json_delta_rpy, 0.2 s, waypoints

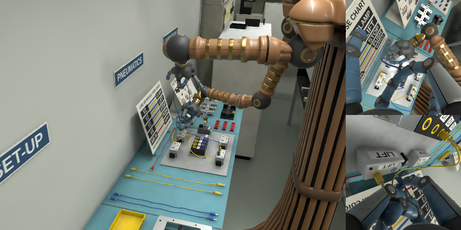R 647 -298 109, 35 72 -60, 25 55 80, 0, tips 0 29 136, 12 0 179, 0 -23 91, -15 1 180. L 625 -272 407, 0 -53 -85, -27 -82 51, 0, tips 0 6 163, 116 0 177, 0 -8 162, -127 0 172. Base. Camera 252 1447 1071, 22 -87 -44, -97 -26 2

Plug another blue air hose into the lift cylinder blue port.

{"right": {"position": {"x": 0.4, "y": -0.7, "z": 0.1}, "thumb": {"thumb_x": 0.0, "thumb_y": 8.2, "thumb_z": -17.8}, "index": {"index_x": -16.4, "index_y": -0.3, "index_z": -10.2}, "middle": {"middle_x": 0.0, "middle_y": 0.9, "middle_z": 12.6}, "ring": {"ring_x": 18.0, "ring_y": -0.9, "ring_z": -10.7}}, "left": {"position": {"x": 0.1, "y": -0.1, "z": 0.0}, "thumb": {"thumb_x": 0.0, "thumb_y": -18.9, "thumb_z": -18.6}, "index": {"index_x": 0.3, "index_y": 0.0, "index_z": 0.3}, "middle": {"middle_x": 0.2, "middle_y": 28.3, "middle_z": -29.2}, "ring": {"ring_x": -1.0, "ring_y": 0.0, "ring_z": -1.3}}, "base": {"forward": 0.2, "left": 0.1, "turn_left": 0.0}}
